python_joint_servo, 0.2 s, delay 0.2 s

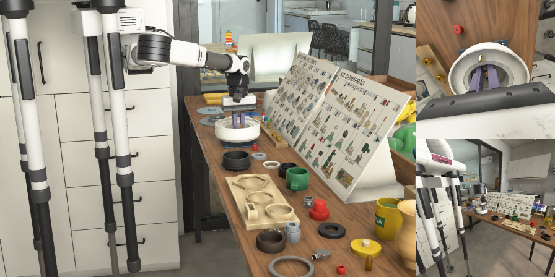R joints 106 102 -99 133 -87 75 -45, 508 -225 51, 1 0 -100, -95 31 -1, 11. Torso joints 613. Base. Camera -273 -1662 527, 40 87 -29, 90 -43 -3
arm.servo_j([1.842, 1.785, -1.726, 2.330, -1.524, 1.306, -0.793])
arm.gripper.move(0.011)
torso.move(0.613)
base.move(0.000, 0.000, 0.000)

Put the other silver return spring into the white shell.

arm.servo_j([1.845, 1.790, -1.716, 2.330, -1.513, 1.310, -0.796])
arm.gripper.move(0.026)
